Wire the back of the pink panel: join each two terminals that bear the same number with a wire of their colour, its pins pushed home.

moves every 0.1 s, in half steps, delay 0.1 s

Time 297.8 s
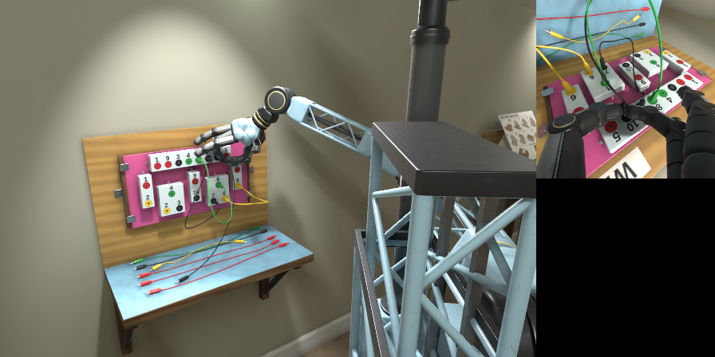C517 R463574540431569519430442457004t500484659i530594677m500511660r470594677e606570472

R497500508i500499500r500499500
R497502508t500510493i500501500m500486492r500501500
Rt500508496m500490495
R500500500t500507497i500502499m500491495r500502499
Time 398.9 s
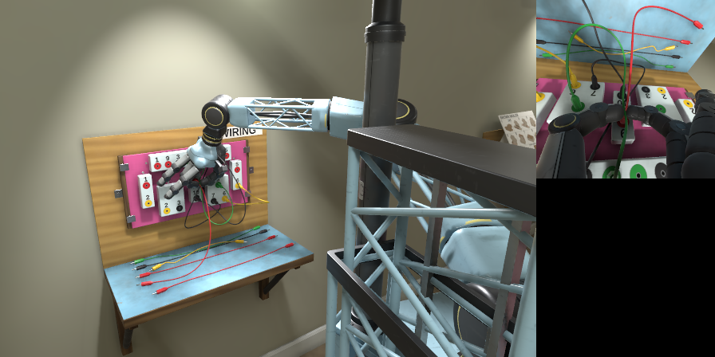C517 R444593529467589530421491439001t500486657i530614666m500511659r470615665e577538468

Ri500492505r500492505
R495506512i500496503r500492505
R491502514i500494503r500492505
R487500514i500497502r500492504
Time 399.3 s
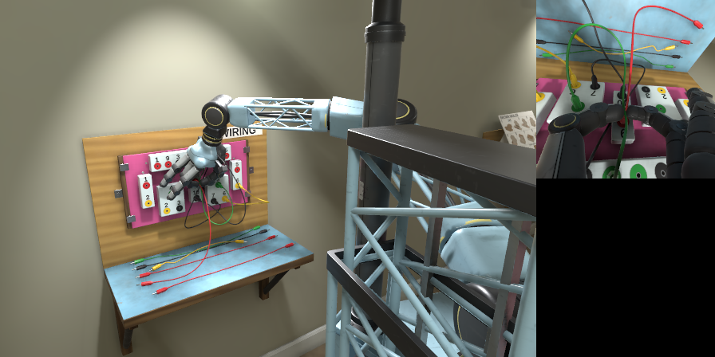C517 R444593529467589530421491439001t500486657i530606671m500511659r470605671e577538468

R486502512i500501499r500494503
R483508511
R486512512i500508495r500496502
R489516514
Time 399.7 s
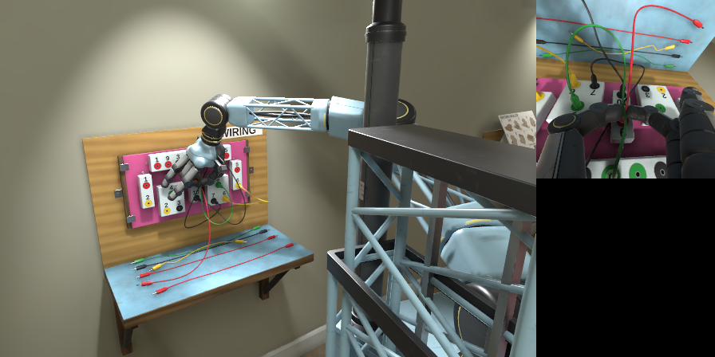C517 R443593529467589530421491439001t500485657i530601675m500510659r470598675e576538468

R495516516
R499516521
R502512521
R505506522
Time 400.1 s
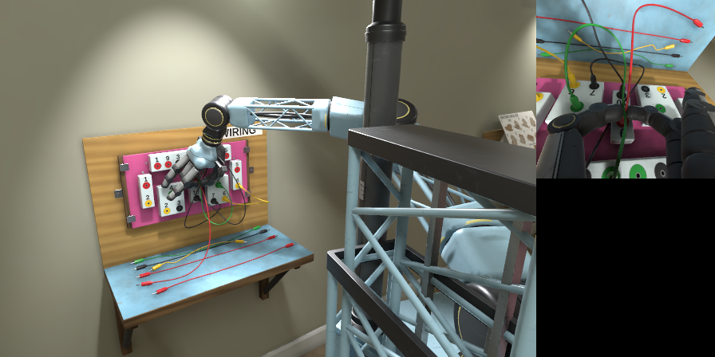C517 R443593530466589530421491439001t500485656i530604673m500510659r470598675e577538468

R501502520e471514501
R497500517
R495504512
R496506509
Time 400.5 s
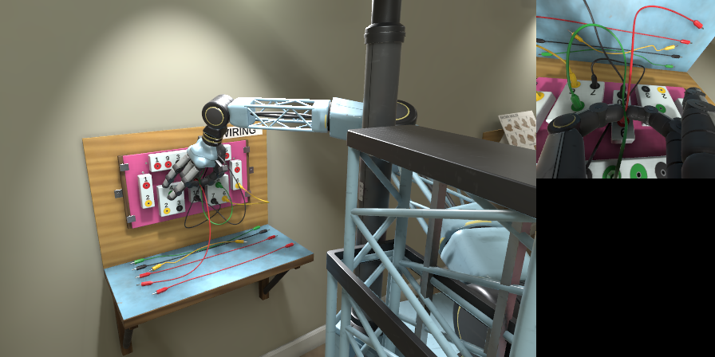C517 R444593530466589530422491438001t500485657i530604673m500510659r470597675e577539469

R496508506
R497508508
hold
hold
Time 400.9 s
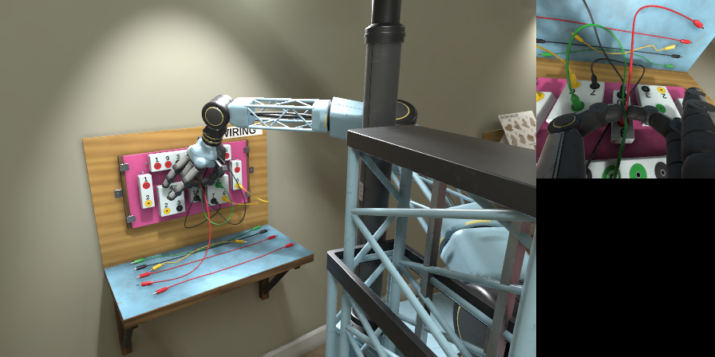C517 R444593530466589530422491439001t500485657i530604673m500510659r470597676e577539468

R499508507t500513493i500505496m500479487r500501499
R500508504t500503498m500493495r500506497
R503506501t500491500i500514490m500509500r500516491
R505504497t500487502i500522483m500515501r500524484
R509500495t500486503i500519485m500517502r500522485
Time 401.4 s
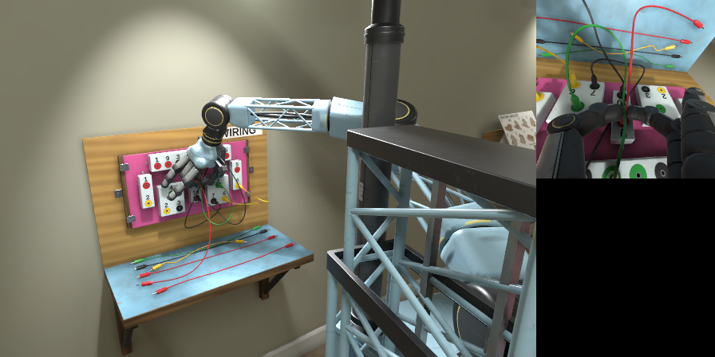C517 R444593529467589530421491439004t500484656i530606672m500512658r470603672e577539468

R511494495t500491501i500510491m500510501
R511492495t500497500i500504496m500503500
R511494495i500505496
R512492494i500503497
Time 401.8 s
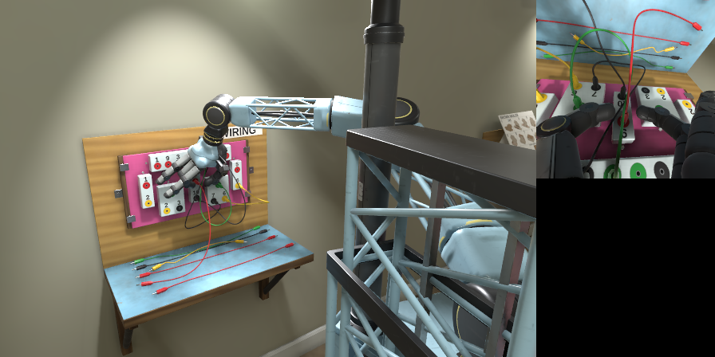C517 R445592528467589530421491439031t500472658i530620661m500526660r470624657e579538468

R516488492i500504496
R523484488i500501499
R531482486
R536480486e516488496
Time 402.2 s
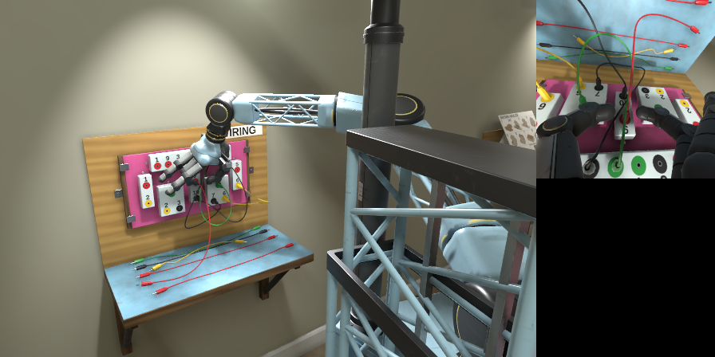C517 R448590527467589530422492439030t500472658i530624657m500526660r470624657e582535467

R534480487
R528484488
R521488489
R513496495
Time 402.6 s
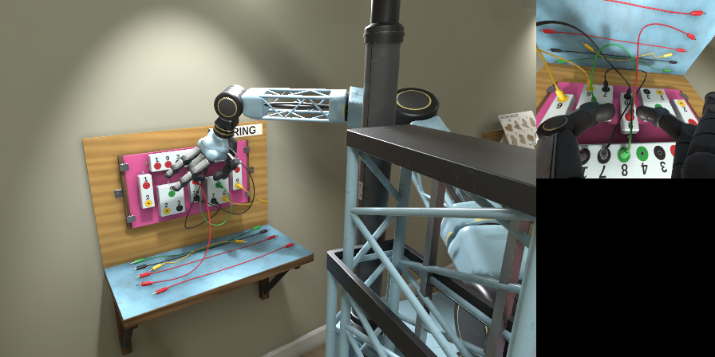C517 R454586524467589530422491439030t500472658i530624657m500526660r470624657e589532466

hold
hold
R502500499
R502500499
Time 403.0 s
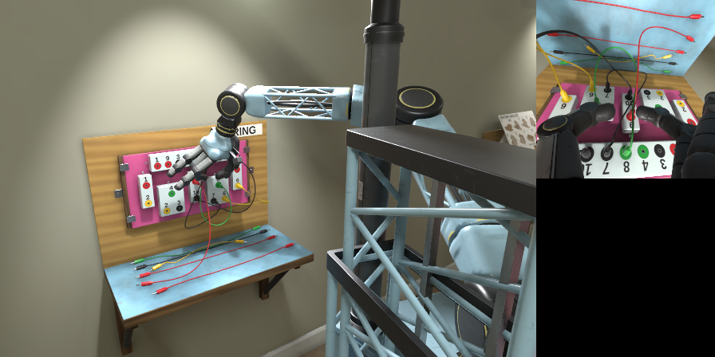C517 R455585523467589530421491439030t500472658i530624657m500526660r470624657e590532466

hold
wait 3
R504496491t500503500m500497500
R506492481t500505500m500495500
R509482464500498500500t500501499m500498499
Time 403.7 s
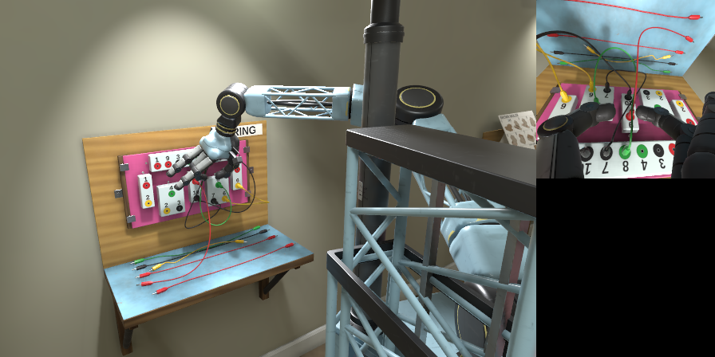C517 R455584522467589530421491439028t500473658i530624657m500525660r470624657e590531466

R507476449500496500500t500506497i500496504m500491496r500496504e500478487
R505472430501494502500t500501500i500500499m500498500r500501500e503474485
R499476415501492502500t500502499i500499501m500495499r500499501e502474483
R489484404499486503500t500507497i500496503m500489495r500497503e494476485
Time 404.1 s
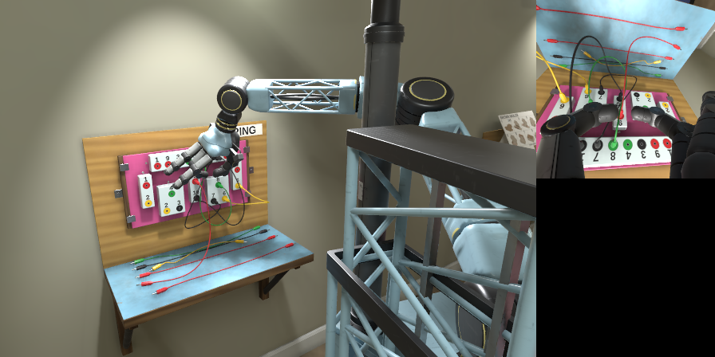C517 R456580511465589530423491436018t500477657i530622659m500519658r470624658e594527463

R479496403499482503500t500499501i500502499m500501501r500501499e488486490
R470518407499476503500t500498502m500505503r500503497e479502502
R462536412501472502500e472518512
R456554424500468504500e466534522
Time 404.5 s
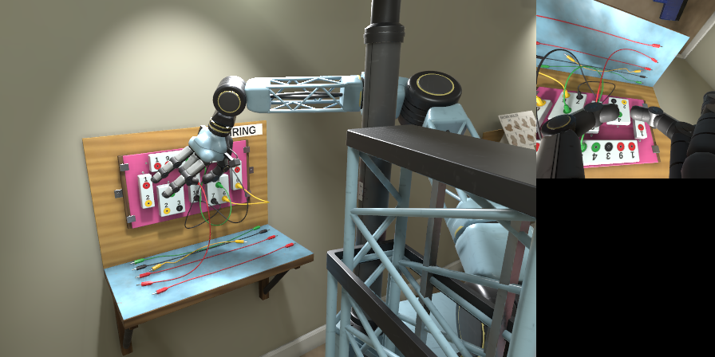C517 R451580491460588525433491426017t500478657i530624658m500518659r470624658e596523461

R453568434500466504500e462548531
R451578449501464506500e457560535
R446584460501462506500e452572538
R446588474501462506500e446582539
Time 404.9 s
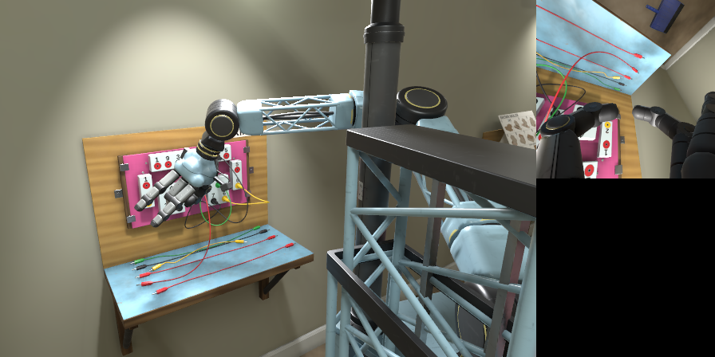C517 R440594478453587516453490412020t500477658i530624657m500520660r470625657e592532466

R443590485501462506500e441590539
R439592495501462506500e438596536
R439590504501462506500e433604532
R438586511503464505500e431602524
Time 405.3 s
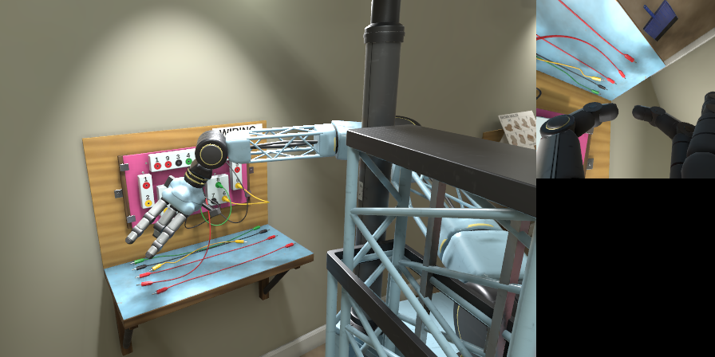C517 R428612476447585503478490403020t500477658i530624657m500520660r470625657e583549474

R442582514503466505500e430594516
R448570513503472505500e435580509
R459556512501478506500
R473538509502486504500
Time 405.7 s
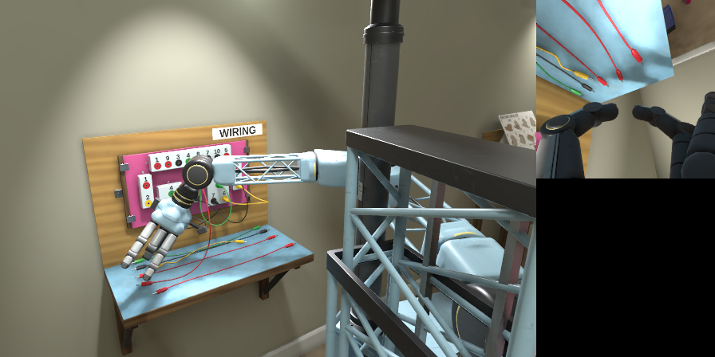C517 R416627478446583492501491400020t500477658i530624657m500520660r470625657e572569478

R484524508501490502500
R495510503501496502500
hold
R502500499
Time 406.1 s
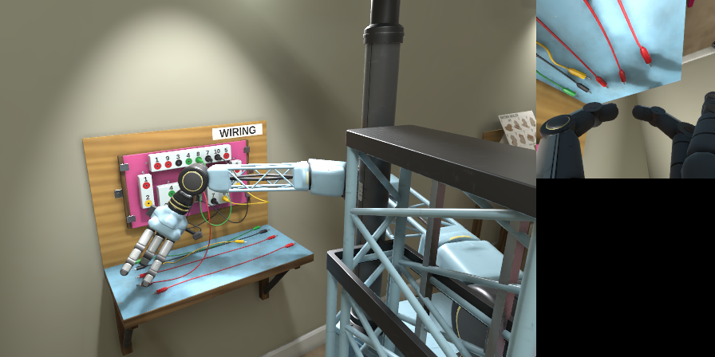C517 R412632479445583488508491401020t500477658i530624657m500520660r470625657e568575478

hold
hold
R502510499
R500524500
R496548500e475530499
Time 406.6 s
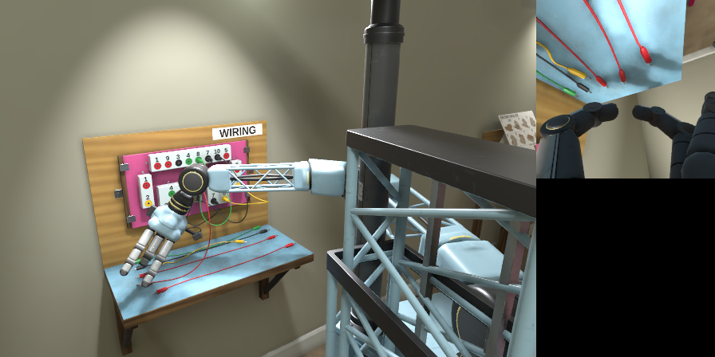C517 R412632479445583489507491401020t500477658i530624657m500520660r470625657e568575478

R491562500
R491568500
R496560500
R498548501e483526497
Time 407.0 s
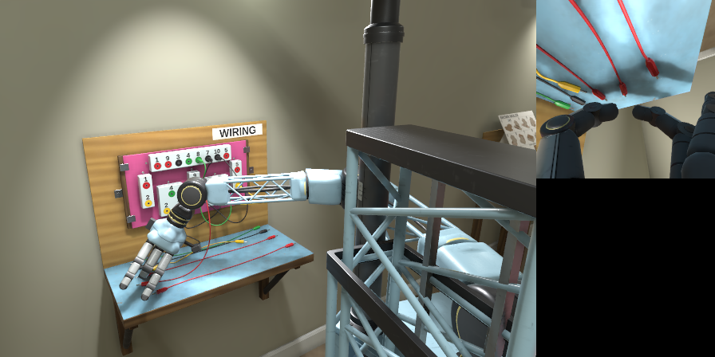C517 R411643479445583488507491401020t500477658i530624657m500520660r470625657e566581479

R500536500e483522497
R502524499e483516497
R502514499
hold
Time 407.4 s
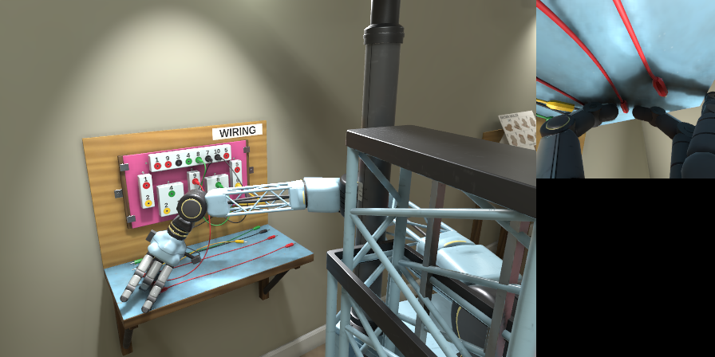C517 R410651479445583489507491401020t500477658i530624657m500520660r470625657e565586479

hold
hold
hold
hold
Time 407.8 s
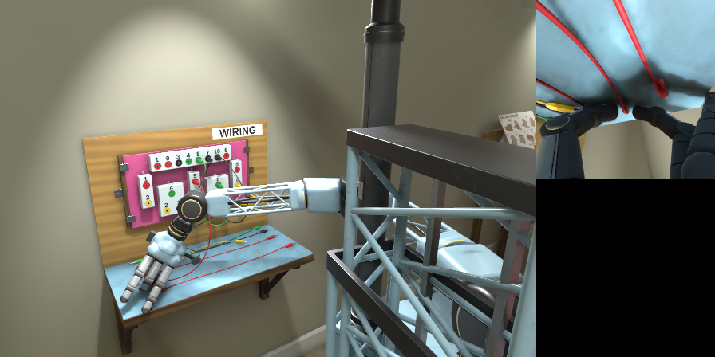C517 R410651479445583489507491401020t500477657i530625657m500520660r470625657e565586479

R504506500t500503501m500498500
R507506501t500506501m500495500
hold
Rm500495500
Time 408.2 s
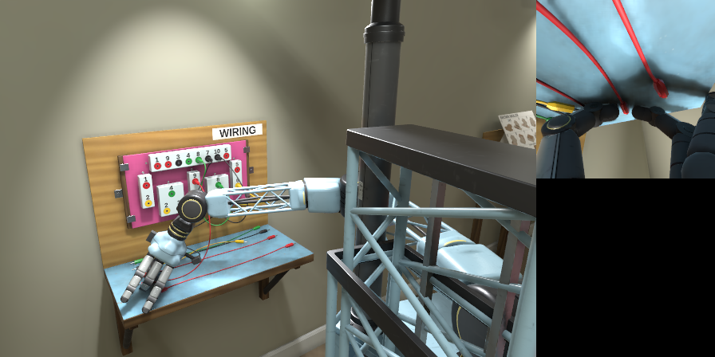C517 R410651479445583489507491401016t500479657i530625657m500519660r470625657e566586479

Rt500503500m500495500
Rt500503500m500495500
R502502499m500495500
R502498499t500501499i500499501m500496498r500499501
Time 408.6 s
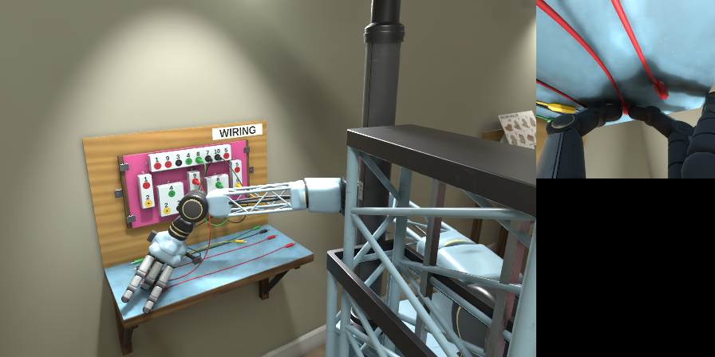C517 R411651479445583489507491401006t500483657i530625657m500513660r470625657e566586479

R504490500i500497503m500496497r500496503
R504478500t500503499i500496503m500494497r500494505
R510466502t500504498i500495504r500493506
R513460503i500495504m500494497r500493505
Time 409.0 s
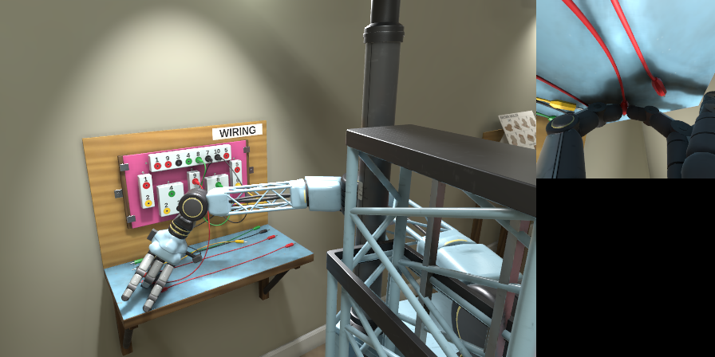C517 R411649479445583489507491401005t500483658i530622659m500511660r470621660e566584479

R513466504t500505497i500492506m500493496r500492506e495490498
R510474502t500506497i500492506m500492496r500492506e490498498
Ri500492506m500491495r500492505e487500497
R503496501t500507497i500492505m500490495r500492505
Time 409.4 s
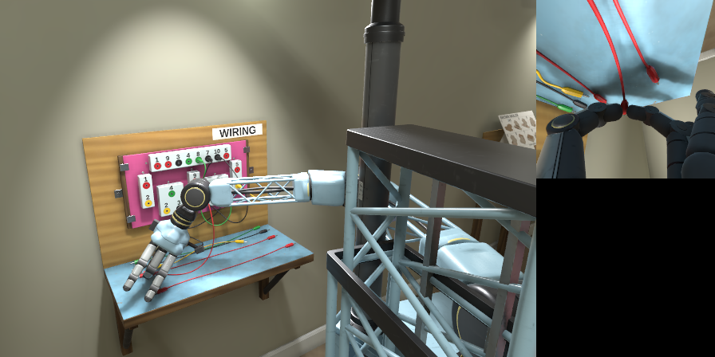C517 R413643480445583489507491401005t500483658i530614665m500511660r470613666e569582479

Rt500507496i500492505m500489494r500492504
Rt500508496i500493504m500488494r500492505
R502498499i500492504r500492504
R503492501500502500500i500493504r500493504
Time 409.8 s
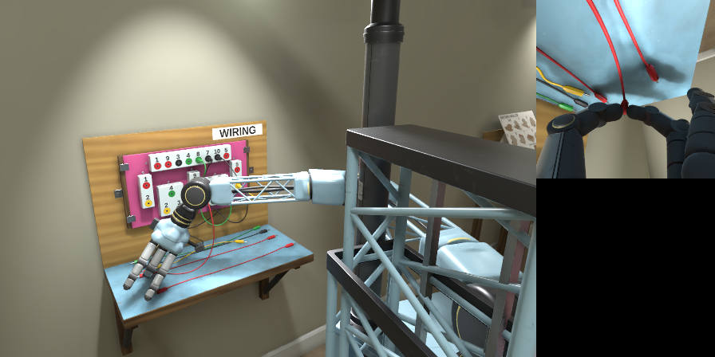C517 R413642480445583489507491401004t500484658i530605671m500512660r470603672e569581479

R505482504498506501500i500493503m500488493r500495502
R507464510496514502500t500508495i500494503
R510448515495520503500
R512428519494528501500t500509495m500487492r500499500e503448492
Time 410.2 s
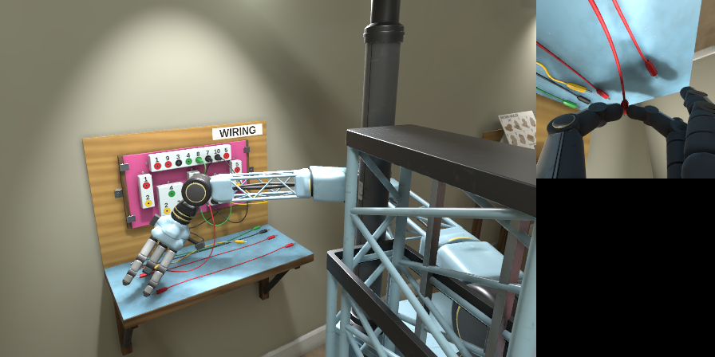C517 R413638481444582490503490401004t500484658i530597675m500511661r470596676e570578479

R515416524492532502500t500510494m500484491
R515406526490536503500t500511493m500482489
R516404528490538503500t500512493i500501499m500481489r500501500e507426483
R519406528490538503500t500513492i500502499m500480488r500503499e504430482
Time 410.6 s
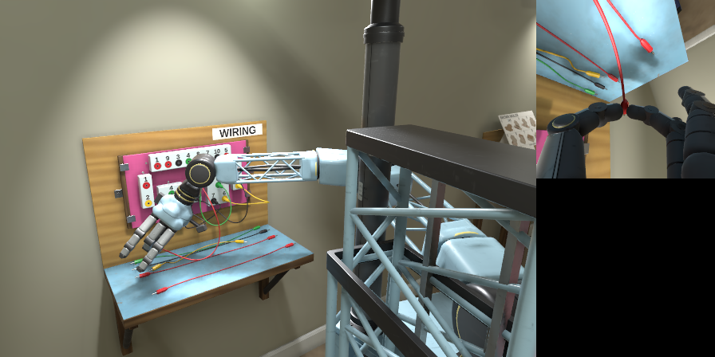C517 R416622485442581498481484403004t500484658i530595676m500511661r470594676e574566478

R522410529490538503500i500504498r500504499e503432480
R526412529492538502500t500514491m500479486r500503499e503430476
R528416528492538502500e502430474
R533418528490538503500t500515490m500478485e504432473
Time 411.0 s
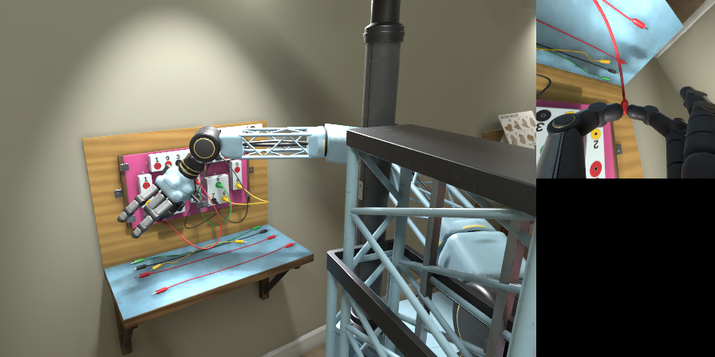C517 R420603491441580509456478413004t500484659i530598675m500511661r470599675e578552474

R536422526490538503500e503432471
R539426523490538503500t500516490m500477484r500499500e505436470
R539430523492538502500i500499501m500476484e502438470
R538438526492536502500t500516489i500498501m500475483r500498501e499446471
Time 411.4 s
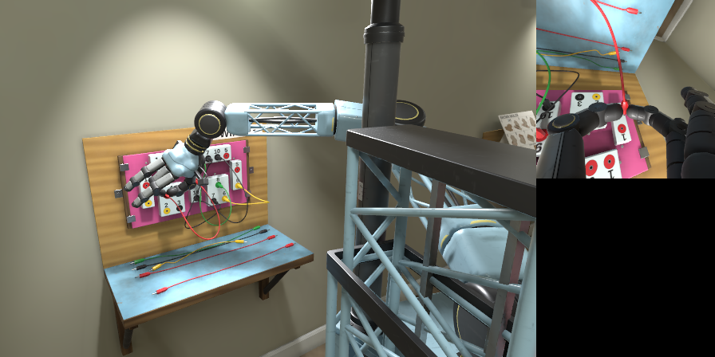C517 R426587497443580519435471430004t500484659i530598675m500511661r470598675e583538469

R531446529495532503500e492456475
R522458534495524503500
R512470537496518500500t500517489i500498501r500498501
R498484535497512499500t500516490i500498501m500477484r500498501
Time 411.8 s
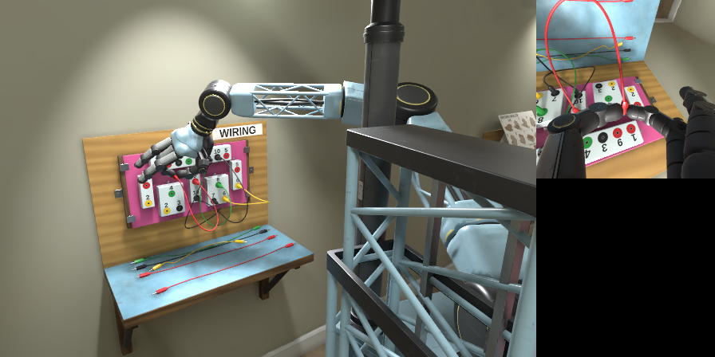C517 R433575503447580528422467447004t500484659i530596676m500511661r470597675e585529464

R489494531t500512492i500496502m500482488r500495502
R490500523t500509494i500495502m500487492r500495502
R495500516i500498501r500498501
R499500507501500502500
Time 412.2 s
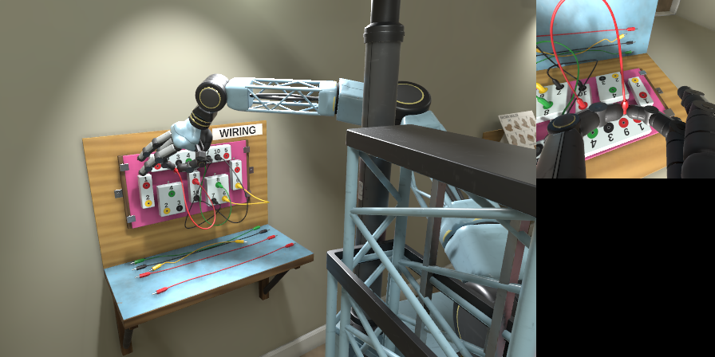C517 R431573510449581529419466452004t500484659i530593677m500511661r470593677e581529464

Ri500502499r500502499
hold
hold
hold
R497498513497498499500
